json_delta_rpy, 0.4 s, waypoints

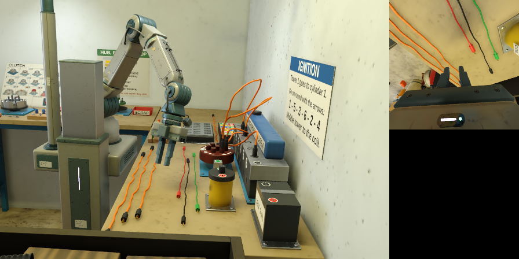R -331 -337 107, -29 15 -94, -44 -90 -1, 23. Base. Camera -1422 -523 512, 96 8 -26, 9 -99 4

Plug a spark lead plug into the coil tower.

{"arm": {"position": {"x": -69.5, "y": 32.2, "z": -25.4}, "rotation": {"roll": 8.3, "pitch": 16.7, "yaw": 19.5}}}
